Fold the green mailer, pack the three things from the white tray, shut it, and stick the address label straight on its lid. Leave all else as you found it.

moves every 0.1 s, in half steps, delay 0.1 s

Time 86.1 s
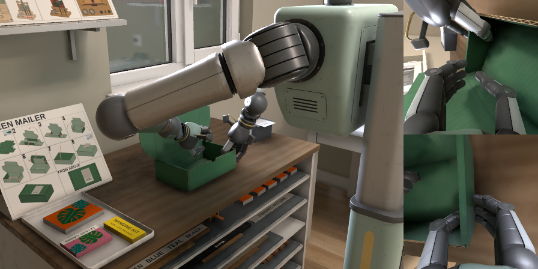C520 R519642584460591513564517575004t500490644i523511645m500512645r477513645e596539621 L496626582543550575475586456017t500518645i523484647m500484647r477483647e455564455

hold
hold
hold
hold
hold
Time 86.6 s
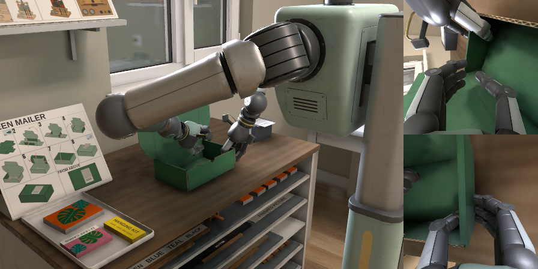C520 R519641584460591513563517575004t500490644i523511645m500512645r477512645e594539622 L496625581542550575475586456017t500518645i523484647m500484647r477483647e454564456

hold
Ri500487494m500487494
hold
hold
R512502490 L512502490
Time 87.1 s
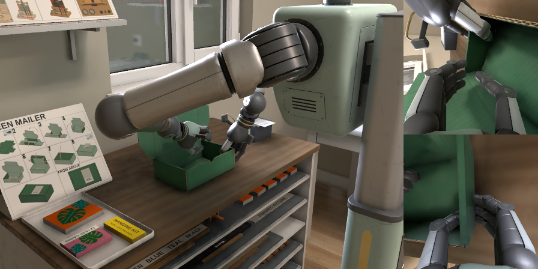C520 R519642584460591513563517575004t500490644i523511645m500512645r477512645e594539622 L496625581543550575475586456017t500518645i523484647m500484647r477483647e454564456

R523506481 L523506478
R528506474500498500500 L528506474500498500500
R526504475 L526506475
R517502486 L517502486
L506500495
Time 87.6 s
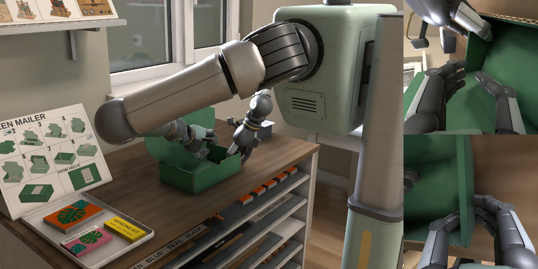C520 R524643579460591513563517576004t500490644i523511645m500512645r477513646e596541622 L501627576542550576476586456017t500518645i523484647m500484647r477483647e454566452

R502500499 L502500499
Rt500516492i500490495m500489495r500488495
Rt500513494i500491496m500491496r500490496 L504500502
L517504517
Ri500491497 L533512535
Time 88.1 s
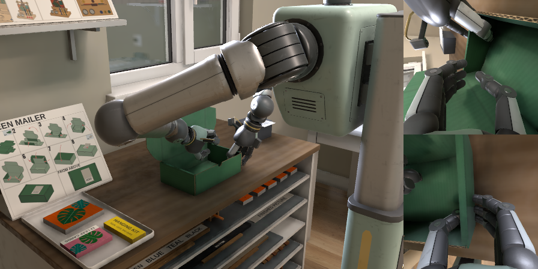C520 R524643579460591513563517576005t500489644i523511645m500512645r477513646e596542622 L502627577542550576476586456017t500518645i523484647m500484647r477483647e455566452

L539514543
L535512538e513512546
L524508525501502502500
L513504510
L505504503
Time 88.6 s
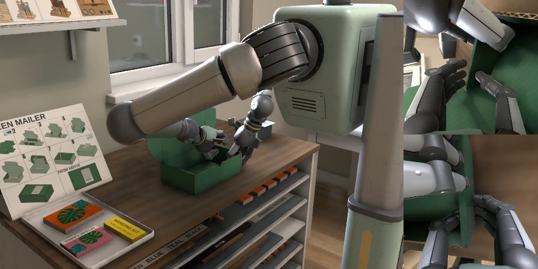C520 R524643579460591513563517576005t500489644i523511645m500512645r477513646e596542622 L510631586542550575475586456017t500518645i523484647m500484647r477483647e458570463

L503508500
L500514497
Rt500512495i500492497m500492497 L499518496
Rt500509497i500494498m500493498r500492497 L498520494
Rt500507498i500495498m500494498r500493497 L498528494r500502500
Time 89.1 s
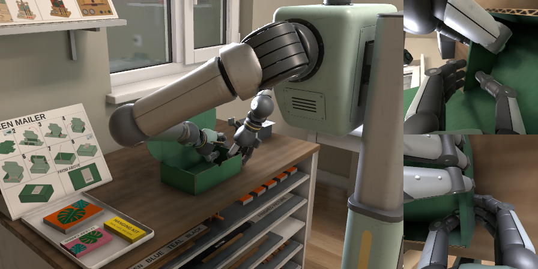C520 R524643579460591513563517576005t500489644i523511645m500512645r477513646e596542622 L510634587543550576475587457019t500518645i523483647m500482647r477481647e459572464

Rt500505498i500496498m500495498r500494498 L496536493
L496542493i500503499m500506499r500507499
Rm500496498r500495498 L498538491i500506498m500509498r500510498
Rt500505498 L498532491i500508497m500513497r500515497
Ri500498499m500497499 Lt500499500i500507498m500510497r500512497
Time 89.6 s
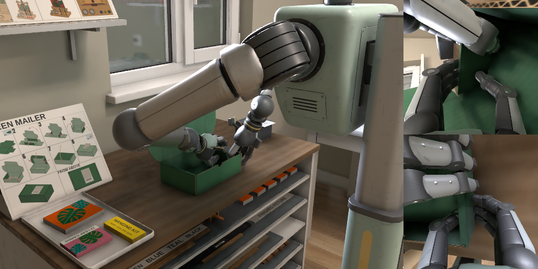C520 R524643579460591513563517576006t500488645i523510645m500511645r477513646e596542622 L510637587543548576475588459026t500518644i523478648m500474649r477470649e460574464

Rt500504499i500499500m500498500r500497499 Lt500493498i500508497m500511496r500513496
Rt500501500m500499500r500499500 Lt500487495i500511496m500514495r500516495
Rt500499500i500501500m500500499r500501500 Lt500482492i500515495m500518494r500520494
Rm500501500 Lt500480491i500517495m500520494r500522494
Ri500501500r500501500 Lt500477489i500519494m500522493r500525493
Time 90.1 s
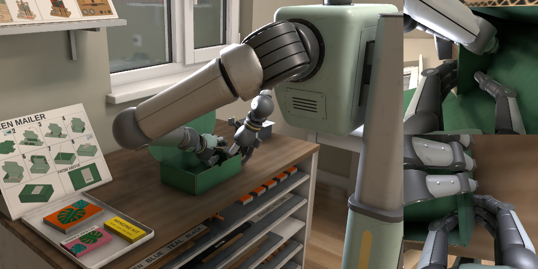C520 R524643579460591513563517576008t500486645i523511645m500512645r477513646e596542622 L510638587543550576474587458025t500516643i523478647m500473648r477469649e460574464

Rt500499499i500502500m500502500r500502500 Lt500477489m500523493
Rt500497499i500504500m500504500r500504500 Lt500478489i500520493r500526492
Rt500491499i500508500m500508500r500507500
Rt500488499i500511501m500511501r500510500 L497516490499498496500t500480490
Rt500491500r500507500
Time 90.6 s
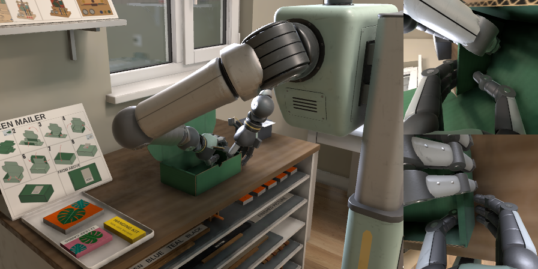C520 R524643579460591513563517576018t500481644i523516645m500517645r477518646e596542622 L510638587542551575473586457023t500514643i523478647m500473648r477469648e460574464

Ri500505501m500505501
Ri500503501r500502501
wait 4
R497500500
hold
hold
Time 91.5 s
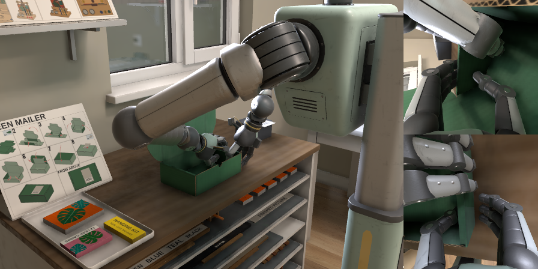C520 R524643579460591513563517576032t500475644i523524646m500524646r477523646e596542622 L510638587542551575473586457023t500514643i523479647m500473648r477469648e460574464

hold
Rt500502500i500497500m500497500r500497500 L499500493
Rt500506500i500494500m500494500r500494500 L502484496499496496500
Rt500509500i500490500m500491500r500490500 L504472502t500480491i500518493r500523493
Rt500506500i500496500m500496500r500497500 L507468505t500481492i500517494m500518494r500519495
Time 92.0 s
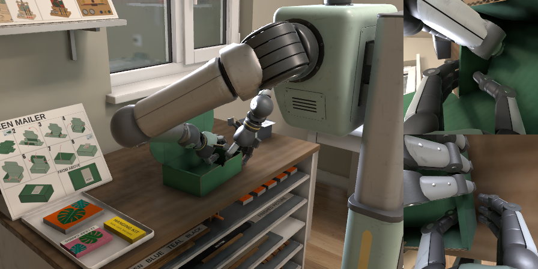C520 R524643579460591513563517576025t500477644i523520646m500520646r477520646e596542622 L510636586541553574474585455018t500513642i523481647m500477648r477474647e460573464

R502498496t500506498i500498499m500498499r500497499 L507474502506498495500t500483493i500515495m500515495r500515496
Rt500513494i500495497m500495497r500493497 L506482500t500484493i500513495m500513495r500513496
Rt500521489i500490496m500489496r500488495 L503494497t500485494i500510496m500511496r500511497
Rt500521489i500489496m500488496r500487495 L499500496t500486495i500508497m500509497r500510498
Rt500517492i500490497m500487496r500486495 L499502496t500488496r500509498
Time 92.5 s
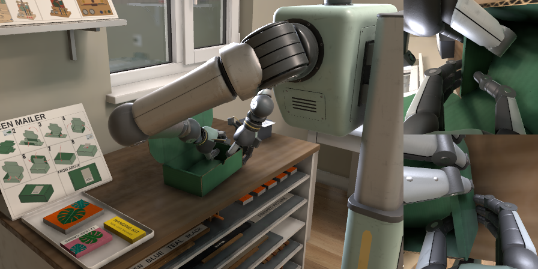C520 R524643579460591513563517576007t500491640i523512644m500516645r477516645e596541622 L510632586541552575474585455017t500515643i523483647m500480647r477476647e459571464

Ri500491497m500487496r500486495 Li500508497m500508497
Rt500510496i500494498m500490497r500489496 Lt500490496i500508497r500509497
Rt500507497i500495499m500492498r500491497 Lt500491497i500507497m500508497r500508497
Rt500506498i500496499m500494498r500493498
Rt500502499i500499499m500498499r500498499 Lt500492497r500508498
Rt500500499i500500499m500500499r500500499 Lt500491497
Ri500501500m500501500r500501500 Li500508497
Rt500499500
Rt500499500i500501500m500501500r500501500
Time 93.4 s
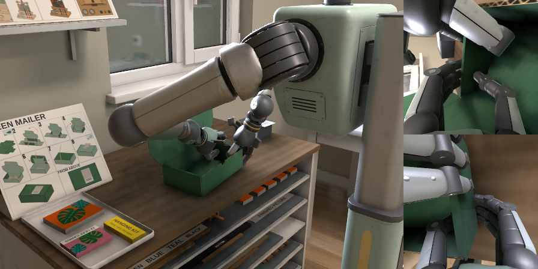C520 R524643579460591513563517576009t500490640i523513645m500517645r477517646e596542622 L510632586541551575475586455018t500515643i523482647m500479647r477475648e459572463

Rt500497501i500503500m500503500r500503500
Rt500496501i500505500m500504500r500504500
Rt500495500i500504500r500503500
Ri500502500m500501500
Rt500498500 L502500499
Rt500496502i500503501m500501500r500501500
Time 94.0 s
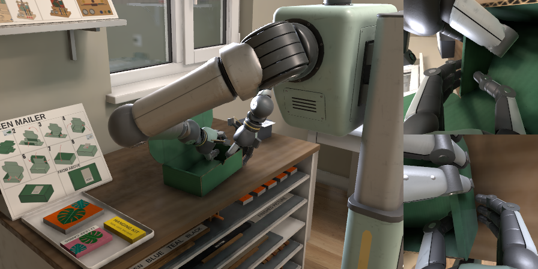C520 R524643579460591513563517576018t500485641i523517645m500520646r477521646e596542622 L510632586541551575475586455018t500515643i523482647m500479647r477475648e459572463

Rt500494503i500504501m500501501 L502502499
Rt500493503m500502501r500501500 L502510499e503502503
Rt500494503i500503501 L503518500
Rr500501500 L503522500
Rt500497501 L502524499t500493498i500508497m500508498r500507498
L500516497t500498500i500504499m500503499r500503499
